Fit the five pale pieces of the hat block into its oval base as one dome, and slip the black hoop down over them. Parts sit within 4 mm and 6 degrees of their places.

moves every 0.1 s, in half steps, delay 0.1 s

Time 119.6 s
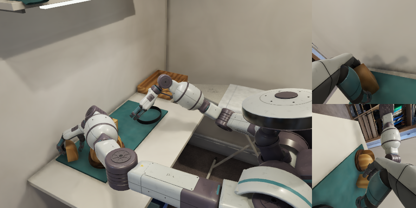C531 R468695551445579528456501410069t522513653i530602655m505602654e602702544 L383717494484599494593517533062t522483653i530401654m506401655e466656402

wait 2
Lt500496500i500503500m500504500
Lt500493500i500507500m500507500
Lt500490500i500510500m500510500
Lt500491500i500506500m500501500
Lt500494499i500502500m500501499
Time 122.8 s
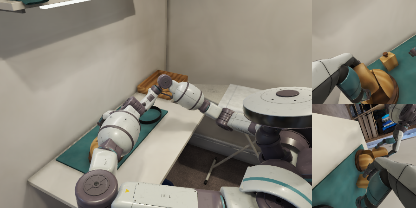C531 R468696551445579528456501410069t522513653i530602655m505602654e603702544 L440685492484598508587517454048t522476653i530408654m506407654e456639360

hold
hold
Re494506503 L500504500500500498500
L498512500499498496500
L498518498
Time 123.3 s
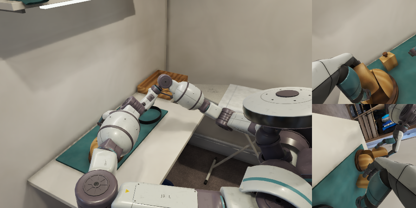C531 R468695551445579528456501410069t522513653i530602655m505602654e602702544 L440685492486599508587516454048t522476653i530408654m506407654e456640360

L498518500
L502534500
L502546500
L500556500e499524496
L498562500e499526496
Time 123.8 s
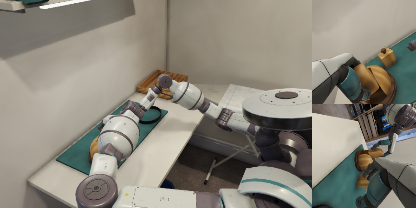C531 R468695551445579528456501410069t522513653i530602655m505602654e602702544 L440693492487599507588515455048t522476653i530408654m506407654e455645360

L498560500e500528498
L502558500e500530498
L500544500e500522500
L502532500e500516500
L502520498e500510498
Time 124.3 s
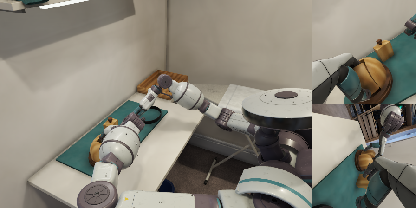C531 R468695551445579528456501410069t522513653i530602655m505602654e602702544 L440709492487599507588515455048t522476653i530408654m506407654e455652361

L504510497
L504508497t503471493m500510498
L504506499
L502504500
hold
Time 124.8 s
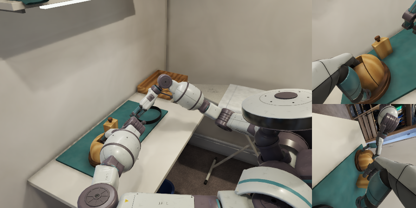C531 R468695551445579528456501410069t522513653i530602655m505602654e602703544 L441713492487599507588515455048t522476653i530408654m506407654e455654360

hold
R479492493497504494500t500505500i500496500m500497500 Lt501485498i500509499m500505499
R453484487494508487500t500504500i500498500m500499500 Lt499500500i500501500m500501500
R426472477489514481500t500513499i500492499m500496499 Lt500501500i500499500m500499500
R407466472486520476500t499502500i500498500m500498500 L500500498
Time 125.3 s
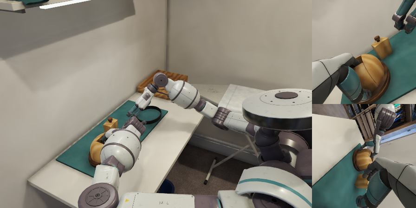C531 R462693550451583527453501412063t522517653i530600655m505600654e596700544 L441713492487599507588515455051t522478653i530407654m506407655e455654360

R398464468484522474500t500505500i500496500m500497500 Lt501500500i500499500m500499500
R396466468484522476500t500497501i500501501 L500498500i500499500m500499500
R396472470482522476500 L500490500t500505500i500495500m500495500
R400480471482520478500i500501500 L500478500t499509500i500491500m500491500
R424498478487516484500 L500454500t499509500
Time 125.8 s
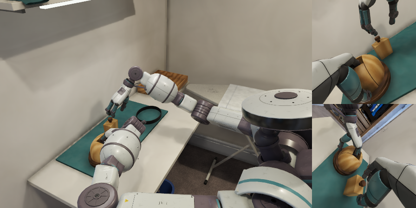C531 R436686542477595519436500423057t522520654i530597655m505597654e563682535 L441711492487599507588515455057t522481653i530403654m506403655e455654360

R453512485493510493500 L500432500502500500500t500505500m500496500e499464496
R479512495498504498500 L502408498509492493500t500501500e499458492
L502394498516484487500e499462482
L492390489522482484500e500468476
L478392479524480484500e500470464
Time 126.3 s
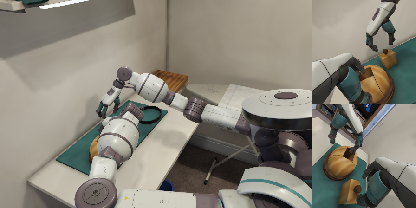C531 R428687539484597516432501427057t522519654i530597655m505597654e551675527 L441689492492599515592513463070t521487653i530397654m506397655e455646358

L457418458524480484500
L434436444524480486500
L420456432524480488500
L415468426526480488500e506514412
L415474424527480490500e509514416
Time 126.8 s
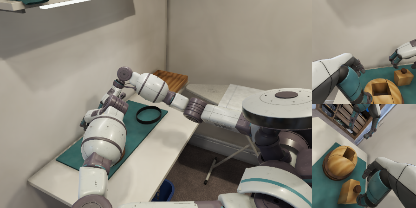C531 R428687539484597516432501427057t522519654i530597655m505597654e551674527 L426670479500593536598507483070t521487653i530397654m506397655e455643343

L417472424527480492500e512514421
L417472426527480494500e514516425
L420474428527480494500e515514431
L436482443521484495500e514512445
L455486460516488498500
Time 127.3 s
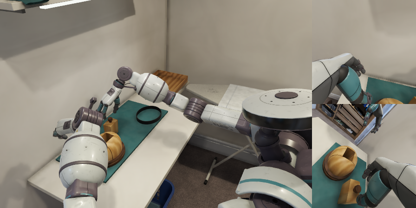C531 R428687539484597516432501427057t522519654i530597655m505597654e551675527 L404663460498582558600501502070t521487653i530397654m505397655e459647322

L479492481
L495502495
hold
L500500502
R500502500t500502500i500498500m500499500
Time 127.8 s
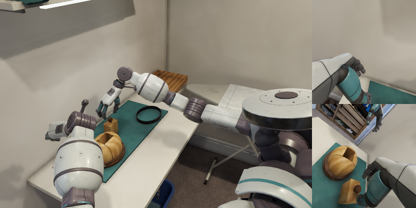C531 R428687539484597516432501427057t522519654i530597655m505597654e551675527 L400661457496579561600500506070t521487653i530397654m506397655e460648317

R500516500t500506500i500495500m500495500
R500530500
R500538500i500495500m500495500
R498536500498502500500t500504499i500495500m500495500
R498528500i500498500m500499500
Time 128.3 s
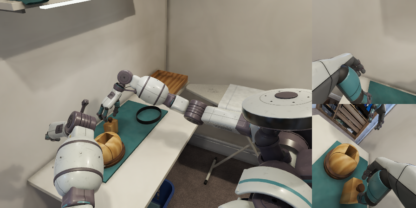C531 R428693539484597516432501427046t522525654i530591655m506592654e552678527 L400661457496579561600500506070t521487653i530397654m506397655e460648317

R500518500500500500500t500511498i500494499m500497499
Rt499501500i500499500m500499500
R500504500t500503500i500496500m500498500
Rt500496501i500502501
Ri500501500
Rt500499500i500499500
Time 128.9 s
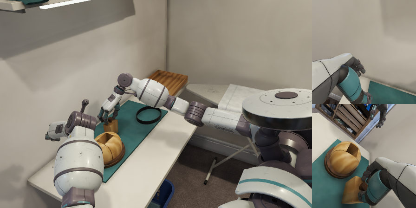C531 R428697539484597516432500427038t522529653i530587655m506588654e553680526 L400661457496579561600500506070t521487653i530397654m506397655e460648317

Rt500504500i500494500m500496500
Rt500508500i500491500m500493500
Rt500510500i500495500m500490500
Rt500499500i500495500m500496500
Ri500496500m500496500
Rt500504499i500496499m501500500
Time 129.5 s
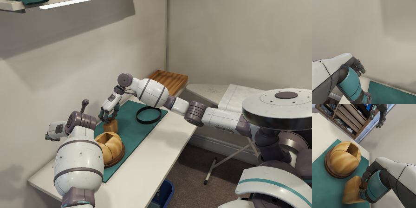C531 R428697539484597516432500427024t521535653i530580655m506579654e553680527 L400661457496579561600500506070t521487653i530397654m506397655e460648317

R500500500t501518496i500491497m500496499
Rt502528492i499485494m500493497
Rt503528491i499483494m500493497
Ri499481493m500494498
R500492500t505524493
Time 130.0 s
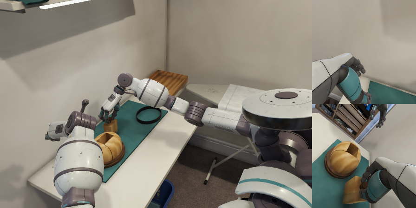C531 R428697539484597516432500427018t520538652i530578654m506576653e553680527 L400661457496579561600500506070t521487653i530397654m506397655e460648317

R500482498t505522493i499482494m501495498
R500464498t504521494i499484495m501496499
R501444496t504518495i500487496m501497499
R502422489t503517495i500487496m500498499
R501412480500502500500t503515496i500488496
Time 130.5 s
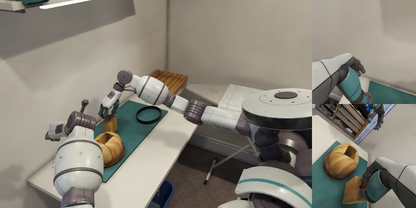C531 R428690539484597516432500427018t521538653i530578655m506576653e551676527 L399661457496579561600500506070t521487653i530397654m506397655e460648317

R501408465500504500500t502514496m500498499
R502412451500504500500t502513496i499488496e490464500
R502422433500504500500e489474496
R501438419500504500500e489486492
R501456405500504500500t503514496i499488496
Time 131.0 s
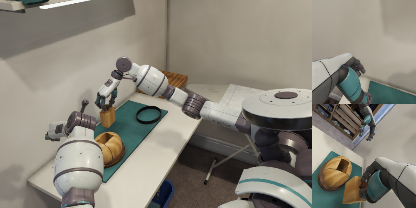C531 R428667528484597516429500429019t521538653i530578655m506576653e548667526 L400661457496579561600500506070t521487653i530397654m506397655e460648317

R501472401500504500500t503515496i499487496
R500484399
R501494403498502500500
R500510425498504500500
R501522457
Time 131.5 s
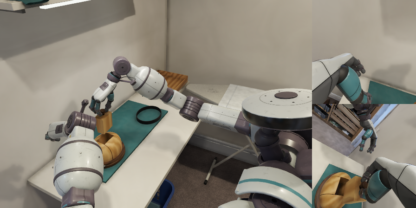C531 R428660502484597517427500431019t521538653i530578655m506576653e544670522 L399661457496579561600500506070t521487653i530397654m506397655e460648317

R501518484
hold
hold
hold
R502504500496504501500
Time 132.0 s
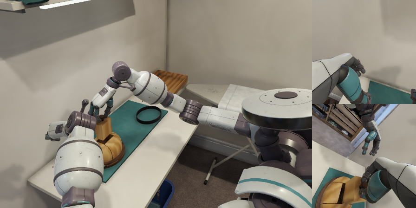C531 R428664496484597517426500432019t521538653i530578655m506576653e544673521 L400661457496579561600500506070t521487653i530397654m506397655e460648317

R502512502494506499500
R503522504496506499500
R500526502498502500500
R500538500
R500548500
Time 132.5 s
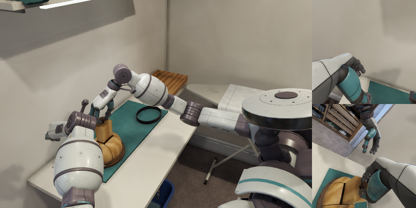C531 R429668496485598514424498435019t521538653i530578655m506576653e546677521 L400661457496579561600500506070t521487653i530397654m506397655e460648317

R500560500
R500560500
R500560500
R500554500
R500544500
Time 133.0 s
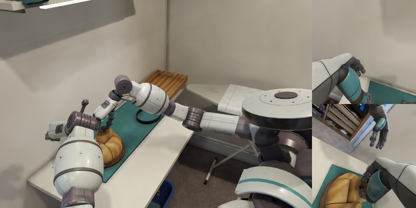C531 R428683496485598514424498435019t521538653i530578655m506576653e549686521 L400661457496579561600500506070t521487653i530397654m506397655e460648317

R500532498
R500522498
R502516500
R502510500
R500506500
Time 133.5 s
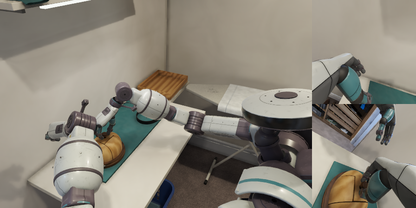C531 R428692496485598514424498435019t521538653i530578655m506576653e552691520 L399661457496579561600500506070t521487653i530397654m506397655e460648317

hold
hold
hold
Rt504512497i499492497m500499499
Rt499492503i500517500m500513501
Rt502457501i500551494m499543499
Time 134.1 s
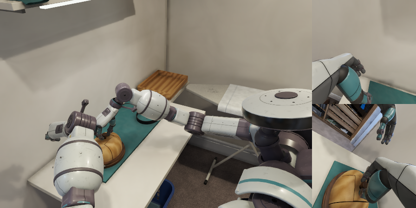C531 R428692496485598514424498435019t522538653i530579654m506576653e552692520 L400661457496579561600500506070t521487653i530397654m505397655e460648317

Rt504434490i501569484m500566490
R500502500t498434480i500559479m500565481
Rt499457479
Rt497478483i499512492
Rt500491491i500507495m500509493
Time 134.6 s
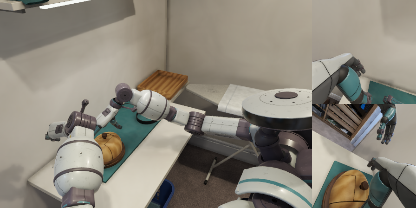C531 R428693496485598514424498435119t522462637i530654635m506654637e552692520 L400661457496579561600500506070t521487653i530397654m506397655e460648317

Rt500495495i500505496
Rt500498498
R500496500
R502488502
R506480511500504500500
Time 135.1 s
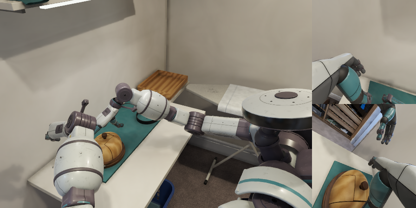C531 R428692496485598514424498435119t522456630i530660630m506660632e552692520 L400661457496579561600500506070t521487653i530397654m506397655e460648317

R517474532500512500500
R531476554500520500500e530490534
R544488576502528500500
R550502589502532500500
R553516593500534500500
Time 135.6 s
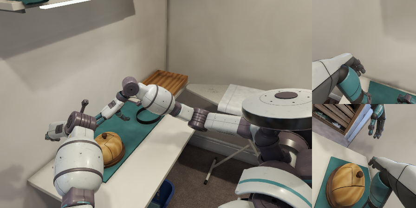C531 R436687509488598517414498449119t522456630i530660630m506660632e558690527 L400661457496579561600500506070t521487653i530397654m506397655e460648317

R553522593500534500500
R553526593502534500500
R551526593502534500500
R551526593502534498500
R551526593502534498500
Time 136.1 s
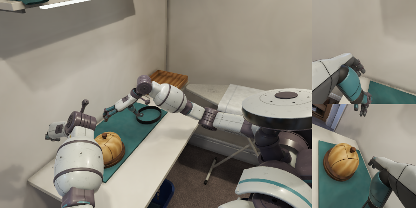C531 R450694535493598521402498478119t522456630i530660630m506660632e575696536 L400661457496579561600500506070t521487653i530397654m506397655e460648317

R551526593502534500500
R553528593502534500500
R553528593502534498500
R551528591502534498500
R551528591502534500500e548500519
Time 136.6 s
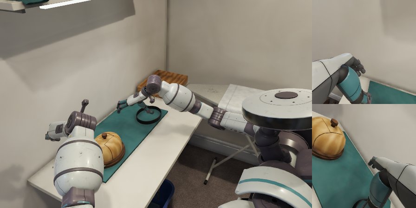C531 R465701560501598522401499510119t522456630i530660630m506660632e589699542 L400661457496579561600500506070t521487653i530397654m506397655e460648317

R551534591502534500500
R551538591502534498500
R543544580502530498500
R531542556502522500500
R517534530502512500500
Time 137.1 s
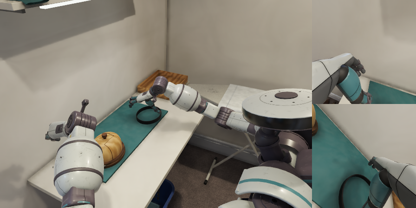C531 R478711583509597521408500539119t522456630i530660630m506660632e601700545 L400661457496579561600500506070t521487653i530397654m506397655e460648317

R506520511
R500506502500502500500
hold
hold
R500516500t500503502i500497503m500497503
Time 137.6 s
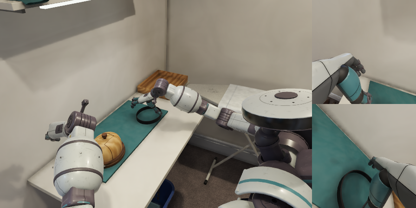C531 R479714585509597521410500543119t522456630i530660630m506660632e603702545 L400661457496579561600500506070t521487653i530397654m506397655e460648317

R500534502t500501501i500499501m500499501
R498544502502498498500t500507505i500495503m500497501
R498540500t500502501i500498502m500498502
R500530500t500503502i500498502m500498501
R500520500t500508505i500494504m500495503
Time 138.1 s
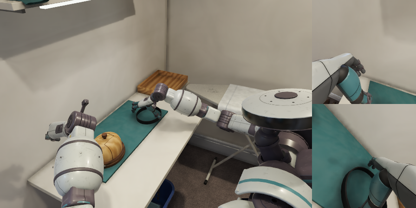C531 R479723586510597522409500542119t522460633i530656634m506657634e604705544 L400661457496579561600500506070t521487653i530397654m506397655e460648317

R500510500t499500500i500501500m500501500
Rt500499499i500501500m500501501
Rt500498498m500502500
Rt500498499
hold
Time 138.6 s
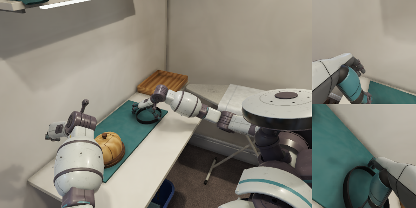C531 R479725586510597522409500542119t521460633i530656635m506657636e604706543 L400661457496579561600500506070t521487653i530397654m505397655e460648317

Rt501499500
Ri500496504m500496504
Ri500493507m500492507
Ri500490509m500490509
Ri500489509m500489509
Ri500488508m500489508
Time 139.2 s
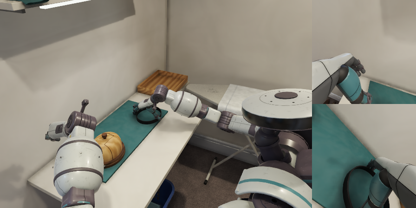C531 R479725586510597522409500542119t522459633i530648642m506648643e604706543 L400661457496579561600500506070t521487653i530397654m506397655e460648317

Ri500488507m500497501
Rt499503502i500497501m500498500
Rt499507505i500498500m500498499
Rt500508505
Rm500497501
Rt500505503i500498501
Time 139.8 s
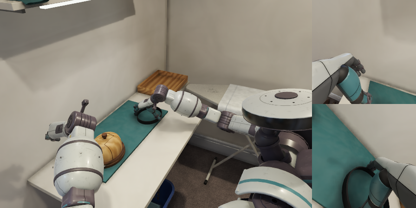C531 R479724586510597522409500542119t522461635i530640647m506643647e604706543 L400661457496579561600500506070t521487653i530397654m506397655e460648317

R500502500
hold
hold
R498500500
R498498500
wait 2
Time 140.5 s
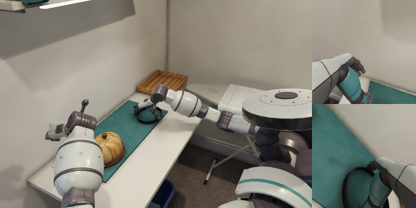C531 R479724585511597521409501542119t522462635i530640648m506643647e604705543 L400661457496579561600500506070t521487653i530397654m506397655e460648317

hold
hold
R500500502
hold
R500500500t501503502m500496502
R500500500
hold
hold
R500500500
R500498500
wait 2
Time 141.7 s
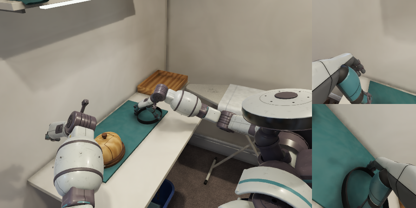C531 R479723586510597521409501542119t523463636i530639648m505642648e604705544 L400661457496579561600500506070t521487653i530397654m506397655e460648317

Rt499502502m500496501
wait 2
R500498500
R500492498
R494470491t500503502i500497501m500495501
R489448480t500503502i500495502
R477434459t500505503m500499500
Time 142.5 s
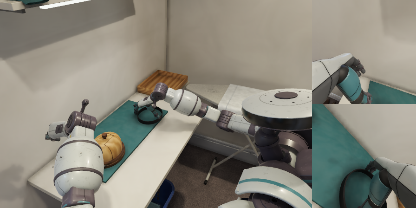C531 R479719584510597521409500542119t522465638i530637649m505638649e603704544 L400661457496579561600500506070t521487653i530397654m506397655e460648317

R466432441500502500500t500505504i500496502e457476499
R458438426t500497500i500504499m500502501
R452444416t499499500i500501501m500498503
R450456411t499502501i500499502
R447458409t500508505i500496503m500495503
